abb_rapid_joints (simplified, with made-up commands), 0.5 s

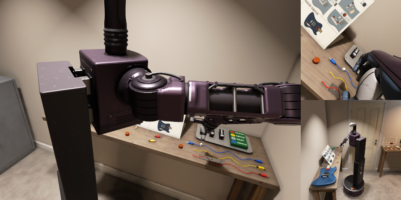R joints 98 41 -132 119 32 -32 70, 442 -73 170, 0 0 -100, 72 69 0, 26, tips 13 13 91, 14 66 91, 5 37 62, -8 34 55, -18 33 50. Torso joints 837. Base. Camera -133 -471 657, 50 75 -44, 85 -53 7
MoveAbsJ [97.9,41.1,-132.0,119.1,32.3,-31.5,69.5], v10, fine, tool0;
g_MoveTo 26.3;
Set_thumb [13.2,12.5,90.7];
Set_index [13.5,66.0,91.1];
Set_middle [5.0,36.8,62.3];
Set_ring [-8.4,33.7,55.5];
Set_little [-18.2,32.9,49.7];
Set_torso [836.8];
Set_base [0.0,0.0,0.0];

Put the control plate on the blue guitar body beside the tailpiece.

g_MoveTo 26.6;
Set_thumb [13.1,12.3,90.6];
Set_index [13.0,66.7,92.0];
Set_middle [5.1,36.8,62.4];
Set_ring [-8.4,33.7,55.6];
Set_little [-18.0,32.9,49.7];
Set_base [-0.9,-0.8,-0.8];
